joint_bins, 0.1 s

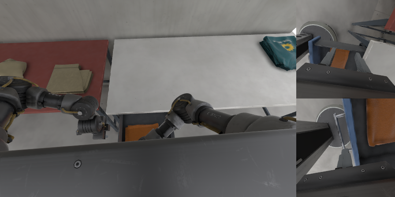R joints 43 -8 -129 103 -74 -52 121, 119 -37 784, 0 -1 -100, 100 -2 0, 0. L joints 62 33 -115 125 -69 -49 88, 302 223 878, 13 0 -99, 99 -3 13, 60. Torso joints 906. Base. Camera 114 -4 1583, 47 -4 -88, -7 -100 0

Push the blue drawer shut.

126 129 127 122 137 128 117 0 129 133 129 130 130 126 124 139 128 128 128 128
